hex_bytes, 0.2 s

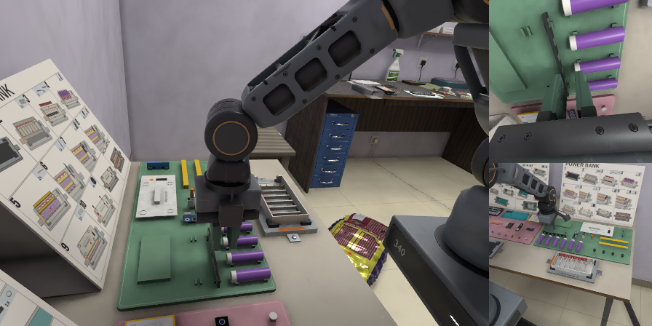R -3 330 391, 1 100 0, 97 -1 22, 16. Base. Camera 1192, 4 44 90, 100 -9 0

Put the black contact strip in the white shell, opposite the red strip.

75F76987C818818802D57800800800
